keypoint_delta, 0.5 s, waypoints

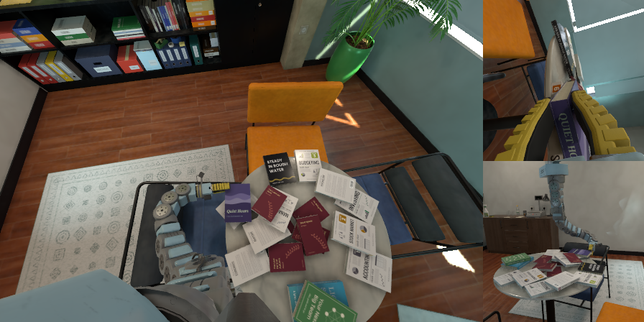R -66 829 185, 97 15 18, 15 -99 4, 21. Base. Camera 1611, 0 93 37, 100 0 0

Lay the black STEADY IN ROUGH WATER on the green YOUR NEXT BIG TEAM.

R487499506495527499503479502 B500500500
